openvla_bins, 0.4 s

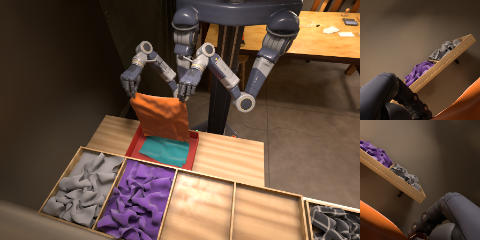R -228 -120 871, -13 92 37, -32 31 -89, 0, tips 15 37 124, 24 47 125, 6 48 126, -10 43 56, -22 42 51. L 10 -92 807, -20 90 40, 44 -28 85, 0, tips 14 -38 125, 24 -45 124, 6 -47 125, -10 -43 56, -22 -42 51. Base. Camera 1017, -7 -60 -80

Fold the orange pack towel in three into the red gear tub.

128 128 128 128 128 128 0 128 128 128 128 128 128 128 128 128 128 128 128 128 128 128 128 128 128 128 128 128 1 128 128 128 128 128 128 128 128 128 128 128 128 128 128 128 128 128 128
